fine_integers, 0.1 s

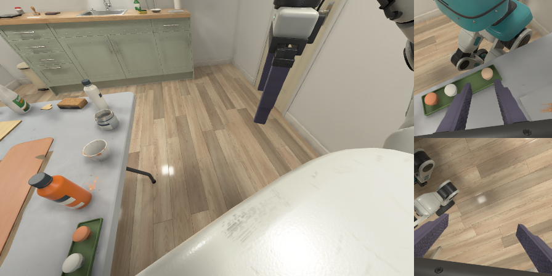R 319 -304 248, 0 0 -100, 67 -74 0, 128. L 234 301 116, -38 -53 -76, -81 58 0, 42. Base. Camera 137 -40 437, 57 -34 -75, -51 -86 0
31863,-30372,24825,29295,11280,13,12800,23443,30137,11623,11327,-21998,4218,4244,0,0,0

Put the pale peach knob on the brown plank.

31871,-30386,24817,29309,11285,16,12800,21288,26340,10807,6903,-23252,2594,4243,-5,-5,0
